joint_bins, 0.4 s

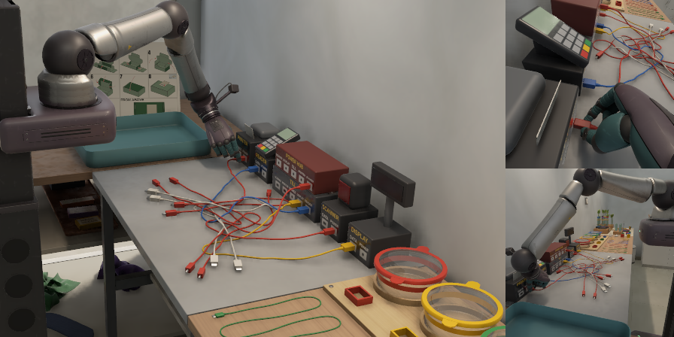R joints -30 83 18 56 117 -72 2, 598 248 31, 45 -4 -89, -18 -98 -5, 0, tips 14 37 123, 16 58 125, 6 45 62, -10 43 56, -22 42 51. Torso joints 810. Base. Camera -266 -1655 799, 41 84 -36, 91 -42 4

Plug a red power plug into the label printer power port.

123 134 126 118 129 121 139 0 128 128 128 128 128 128 128 128 128 128 128 128 128 128 128 128 128 128 128
